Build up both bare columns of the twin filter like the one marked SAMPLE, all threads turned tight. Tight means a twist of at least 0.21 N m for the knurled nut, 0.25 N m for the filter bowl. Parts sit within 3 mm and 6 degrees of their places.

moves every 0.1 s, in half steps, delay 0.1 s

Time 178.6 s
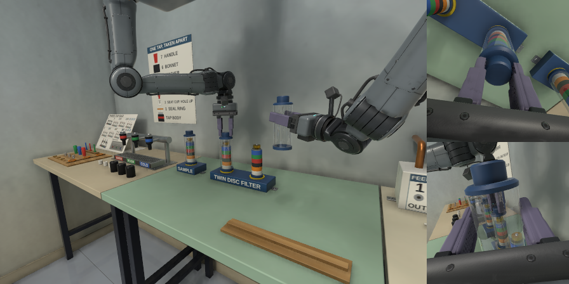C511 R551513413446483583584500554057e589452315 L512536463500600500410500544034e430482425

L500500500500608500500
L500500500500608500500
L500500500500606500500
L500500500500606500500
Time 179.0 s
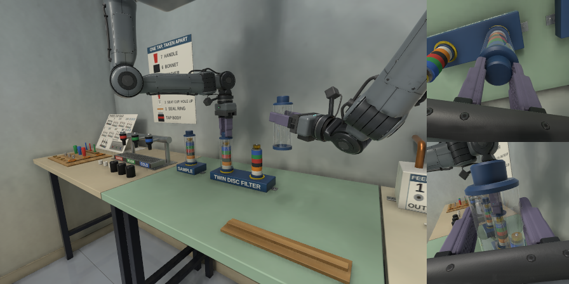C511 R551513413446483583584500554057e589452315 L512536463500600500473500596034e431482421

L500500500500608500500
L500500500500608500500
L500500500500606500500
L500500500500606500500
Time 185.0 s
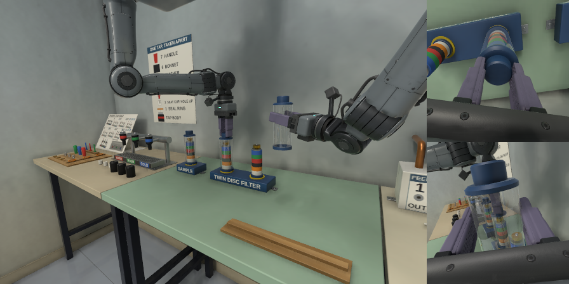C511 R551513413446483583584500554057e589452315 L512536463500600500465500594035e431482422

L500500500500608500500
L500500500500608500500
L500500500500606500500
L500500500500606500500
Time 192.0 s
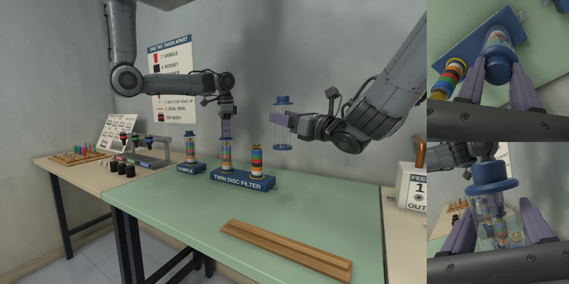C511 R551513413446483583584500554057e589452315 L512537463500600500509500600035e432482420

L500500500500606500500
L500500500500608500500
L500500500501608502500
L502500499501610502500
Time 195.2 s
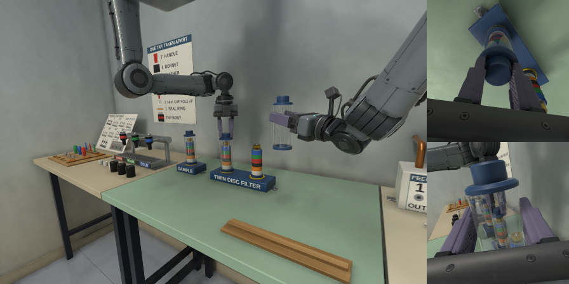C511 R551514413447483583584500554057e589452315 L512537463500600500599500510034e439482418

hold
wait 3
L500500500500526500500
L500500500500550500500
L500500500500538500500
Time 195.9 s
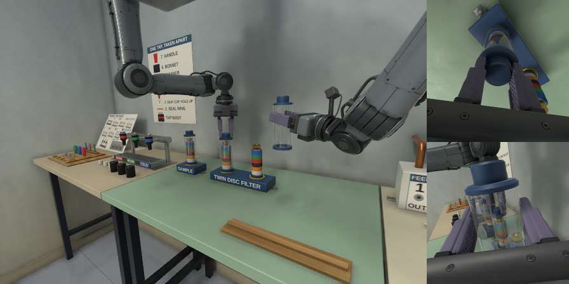C511 R551514413446483583584500554057e589452315 L512537463500600500600500498033e440482418

L500500500500520500500
hold
hold
R493498518 L500500500500506500519
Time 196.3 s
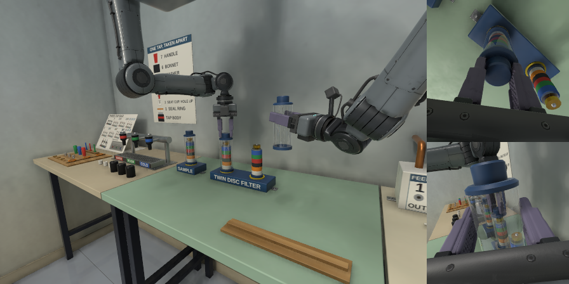C511 R551513413446483583584500554057e589452315 L512537463500600500599500488034e440482417

R485496536
R477492557501498502500
R470490570
R465490584
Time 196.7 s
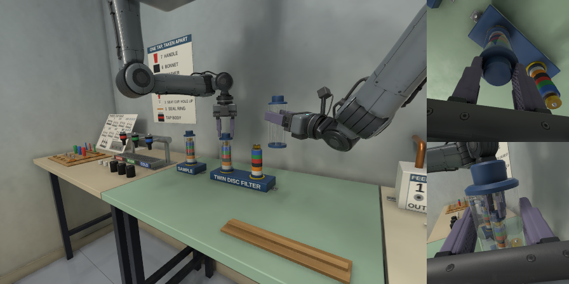C511 R547512423446482582584500555057e589456321 L512537462500600500599500486053e440482417

R465490586 L500500500
R467492580
R471496569502500499500
R481508544
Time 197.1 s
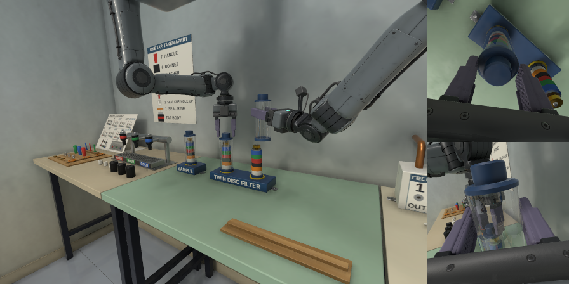C511 R539510441446481582583500555057e586463331 L512537463500600500599500485053e440482418

R491520522
R499516506
hold
R500500500
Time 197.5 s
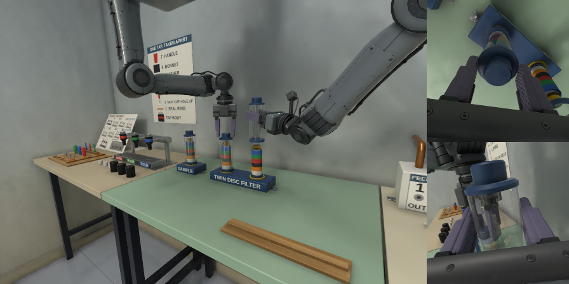C511 R537513445446481582583499555057e585465334 L512537463500600500599500485053e440482417

hold
R500502500
R500516500
R500532500
R500554500
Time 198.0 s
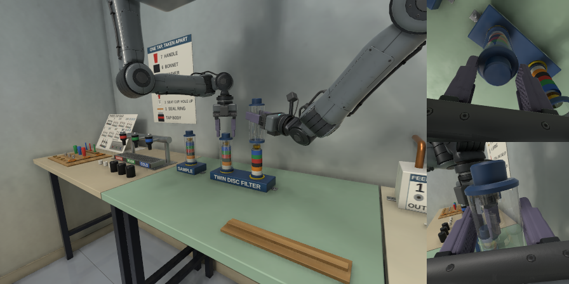C511 R537516445446481582583499555057e583466336 L512537463500600500599500485053e440482417

R500574500
R498582501
R498582501498502501500
R498572501
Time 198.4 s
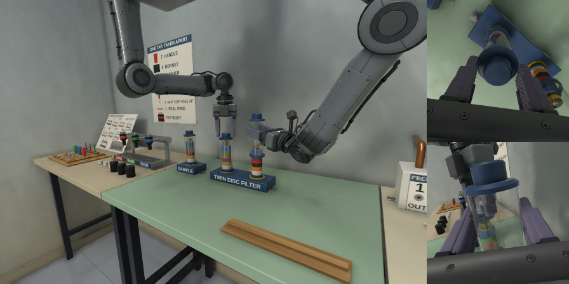C511 R537532445446481582583499555057e572474345 L512537463500600500599500485053e440482417

R498558501
R501542502
R501528502500500500515
R500520500
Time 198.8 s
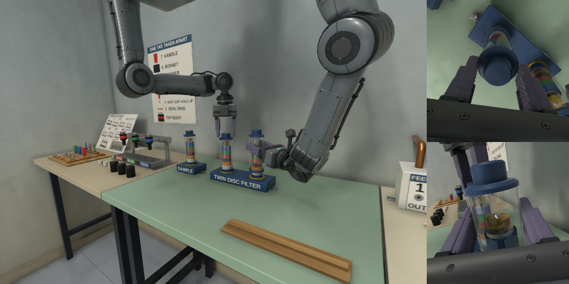C511 R537544445446481582584500554057e564478354 L512537463500600500599500485053e440482418

R500516500
hold
R500502500
hold
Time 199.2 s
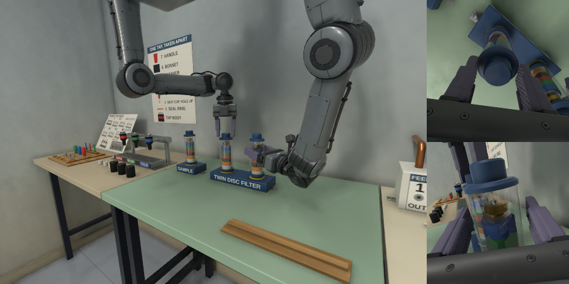C511 R537547445447481582584500555072e561479357 L512537463500600500599500485053e440482417

hold
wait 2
R500500503494500495500 L500500500500454500500
R500498503488500491500 L500500500500406500500
R501496502480500487500 L502500499500394500500
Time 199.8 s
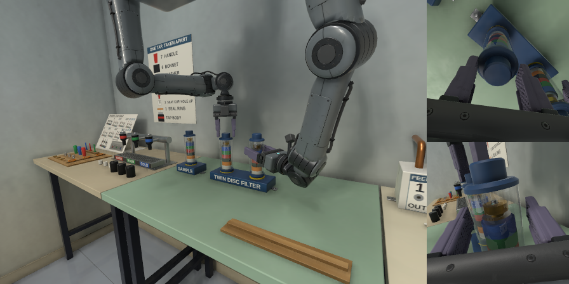C511 R537547446446485583584499554072e565477353 L512537463500600500599500511053e438482418

R498496501475500484500 L500500500500394500500
R500496500471500482500 L500498500502392499500
R499496498470500480500e561462465 L500500500502392499500
R500494500470500480500 L500500500500394500500
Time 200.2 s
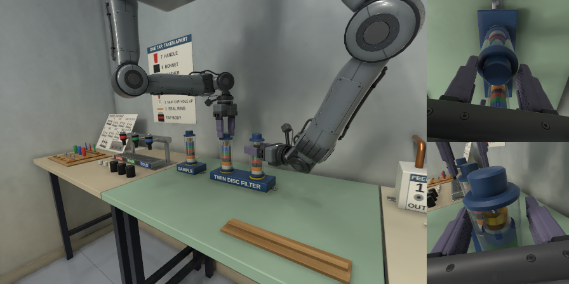C511 R537546446446508584584500554072e580470344 L512537463500600500559500581053e433482420

R500494500468500481500 L500500500500394500500
R502494499470498480500 L500500500500392500500
R500494497470498480500 L498500501500392500500
R502494499470500480500 L500498500500394500500
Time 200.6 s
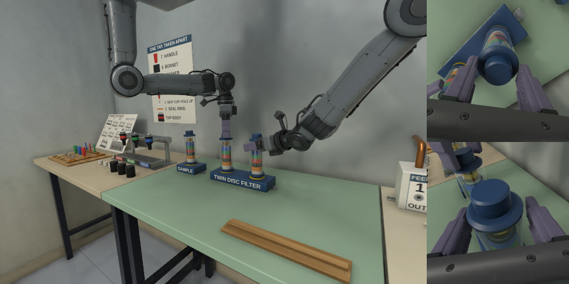C511 R537545446449535578584499555072e590462341 L512537462500600500479500598053e430482422

R502494499470500480500 L500496500500404500500
R503494498468500481500 L496484501500442500500
R503494498468500481500 L488472501500480500500
R503492498470500480500 L461472502
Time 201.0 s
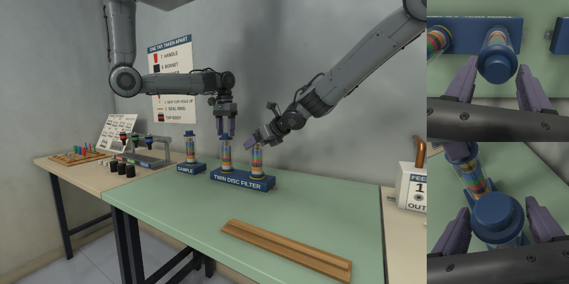C511 R537543445456560567584500555072e595457344 L511534463500600500429500571053e429482424

R500492497470500480500 L432478503
R499494496468500481500 L414482505
R502492496467500480500 L409484505
R503490498469500478500 L408486507
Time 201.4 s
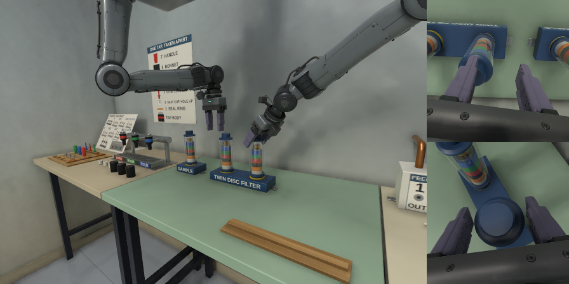C511 R538542444467580550584500555072e598455351 L495529463500600500429500571053e416480416

R503490498470498480500 L408486507
R502490496468498481500 L406486505
R504490495468500481500 L408486507
R504490495467500480500 L414488505
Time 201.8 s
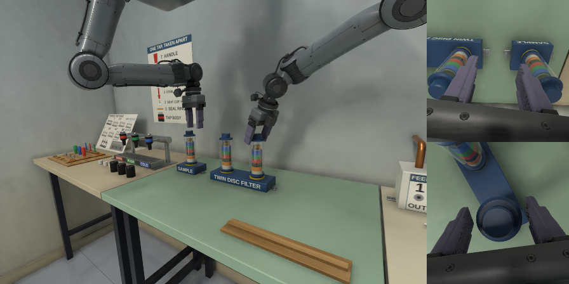C511 R538539443481593530583500555072e597455366 L475526465500600500429500571053e408474401

R504488495467500480500 L425490503e492478446
R502488496471500482500e471492592 L442492506
R501490494475500484460e477480587 L460494503
R502494496479502488460e481478569 L480496500
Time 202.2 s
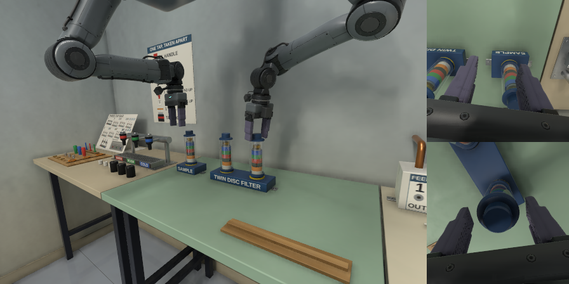C511 R539536442495599509583499556072e591453385 L459524466500600500429500571053e409470390

R500496497485502494460
R499498498492500496500
hold
R499500498500500500460
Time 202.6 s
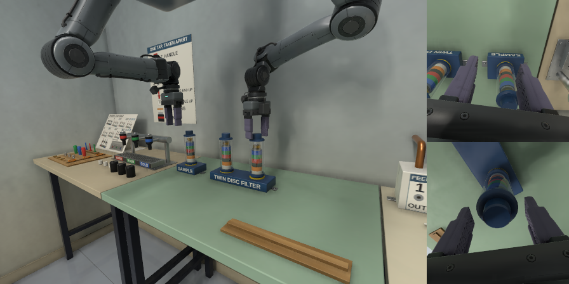C511 R540535442500600500583500555055e589451391 L458523466500600500429500571053e409470390

R500500500500500500460
R500500500500500500464
hold
hold
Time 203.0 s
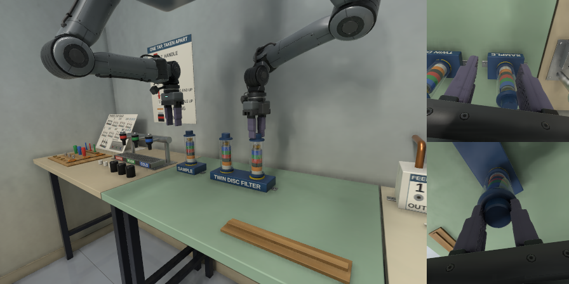C511 R540535442500600500583500555035e589451391 L458523466500600500429500571053e409470390

R500500500500546500500e513474518
R500500500500592500500e520452533
R500500500500608500500e515452534
R500500500500608500500e510462527
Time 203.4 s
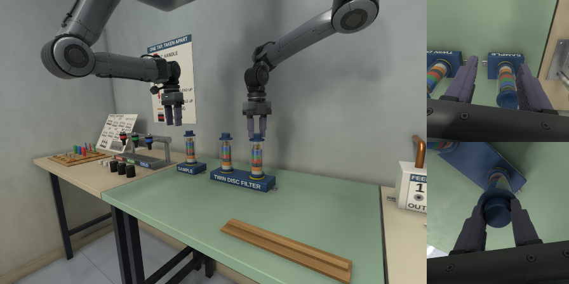C511 R540535442500600500600500502035e592443396 L458523466500600500429500571053e409470390

R500500500500608500500e504484512
R500500500500608500500e500496503
R500500500500608500500e499502498
R498500501500608500500e500498503
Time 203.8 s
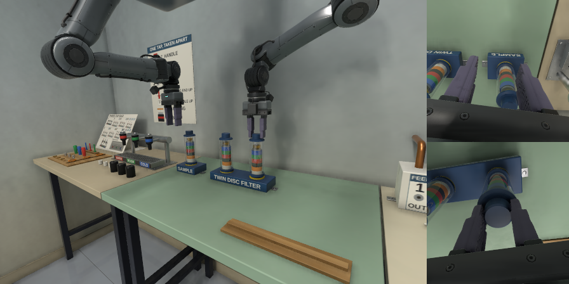C511 R540535442500600500569500428035e592441397 L458523466500600500429500571053e409470390

R498500501500608500500e500502500
R498500501500608500500e500500500
R498500501500608500500e500498500
R498500501500608500500e500498503
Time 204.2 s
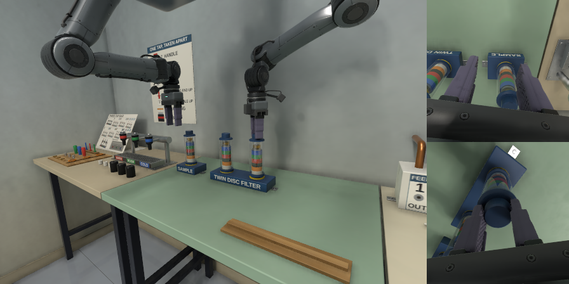C511 R540536441500600500493500400035e592441398 L458523466500600500429500571053e409469390

R498500501500608500500e500502500
R498500501500608500500e500502500
R498500501500608500500e499504498
R498500501500608500500e500500500
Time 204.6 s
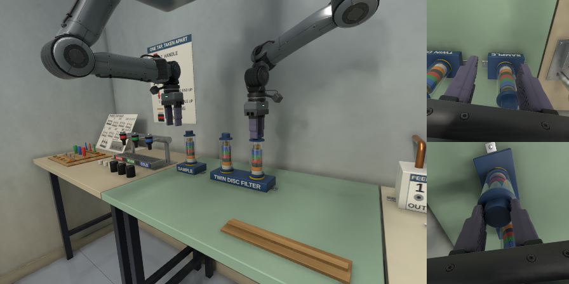C511 R540536441500600500421500439035e592442397 L458523466500600500429500571053e409470390

R498500501500608500500e499502498
R500500503500608500500e499502498
R500500503500608500500
R500500503500608500512e495520486
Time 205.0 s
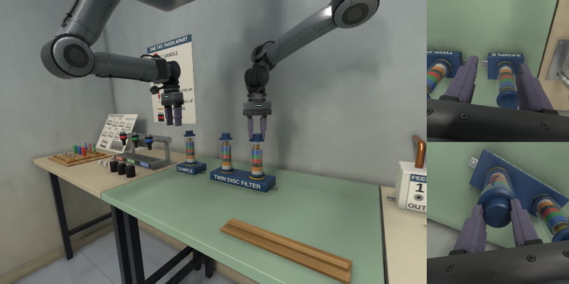C511 R540536441500600500402500517035e592443396 L458523466500600500429500571053e409470390

R500500503500602500500
R500500503500590500500
R500500503500554500500
R502502499500518500500
